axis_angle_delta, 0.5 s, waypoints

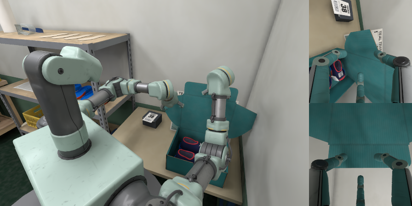R 709 -34 442, 77 30 -56, -5 91 42, 75, tips 0 -45 147, 39 23 146, -39 23 146. L 602 153 339, 68 26 -68, 48 54 69, 75, tips 0 45 147, 40 -23 147, -39 -23 147. Base. Camera -43 -304 800, 63 59 -51, 68 -74 -1

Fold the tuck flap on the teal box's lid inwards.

right position: 3.6 1.3 -5.2; rotation: 0.35 -0.94 -0.05 13.9; gripper: 7.5; thumb: 0.0 0.0 0.0; index: 0.0 0.0 0.0; middle: 0.0 0.0 0.0
left position: 0.0 0.0 0.0; thumb: 0.0 0.0 0.0; index: 0.0 0.0 0.1; middle: 0.0 -0.1 0.0
base: 0.0 0.0 0.0
